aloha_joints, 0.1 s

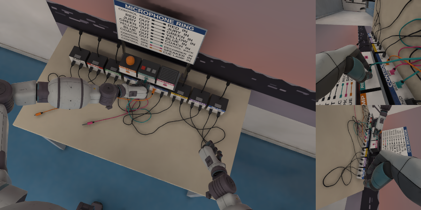R joints 123 94 -135 127 31 -23 -8, 560 -441 215, 62 -35 -70, 49 87 0, 11, tips 21 35 153, 23 80 155, 9 54 92. L joints 83 39 -99 98 1 -20 16, 786 2 150, 82 -3 -57, -3 99 -10, 0, tips 21 -44 154, 24 -71 156, 9 -56 78. Torso joints 547. Base. Camera 218 -181 1477, 34 5 -94, 34 -94 7
[1.452, 0.676, -1.725, 1.713, 0.020, -0.353, 0.271, 0.00, 0.021, -0.044, 0.154, 0.024, -0.071, 0.156, 0.009, -0.056, 0.078, 2.151, 1.642, -2.364, 2.219, 0.537, -0.408, -0.136, 0.09, 0.021, 0.035, 0.153, 0.023, 0.080, 0.155, 0.009, 0.054, 0.092, 0.547, 0.000, 0.000, 0.000]

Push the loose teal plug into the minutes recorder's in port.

[1.452, 0.674, -1.726, 1.705, 0.020, -0.347, 0.270, 0.00, 0.023, -0.066, 0.145, 0.028, -0.049, 0.148, 0.009, -0.056, 0.079, 2.151, 1.640, -2.365, 2.217, 0.536, -0.407, -0.134, 0.09, 0.021, 0.036, 0.153, 0.023, 0.080, 0.155, 0.009, 0.054, 0.092, 0.547, 0.000, 0.000, 0.000]
